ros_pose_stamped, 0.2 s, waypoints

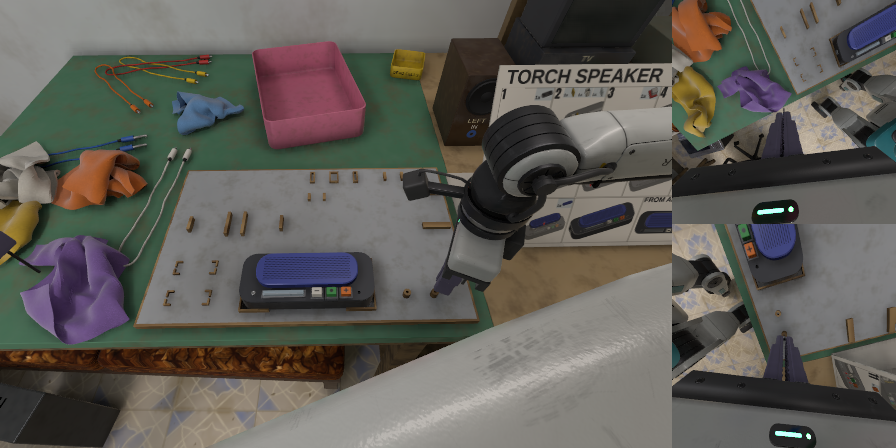R 283 -256 62, 1 0 -100, 72 -69 0, 5. L 435 245 228, 0 0 -100, -63 -78 0, 2. Base. Head -21 54. Camera 138 -26 513, 55 -21 -81, -35 -94 0
right_pose: {position: {x: 0.2833, y: -0.2562, z: 0.0621}, orientation: {x: 0.920, y: 0.393, z: 0.003, w: 0.000}}
right_gripper: {position: 0.0051}
left_pose: {position: {x: 0.4351, y: 0.2455, z: 0.2279}, orientation: {x: -0.942, y: 0.335, z: 0.000, w: 0.000}}
left_gripper: {position: 0.0022}
base: {forward: 0.0000, left: 0.0000, turn_left: 0.000}
head: {pan: -0.360, tilt: 0.945}

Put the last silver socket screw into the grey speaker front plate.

right_pose: {position: {x: 0.2900, y: -0.2330, z: 0.0891}, orientation: {x: 0.886, y: 0.464, z: 0.000, w: -0.003}}
right_gripper: {position: 0.0001}
left_gripper: {position: 0.0000}
head: {pan: -0.361, tilt: 0.944}
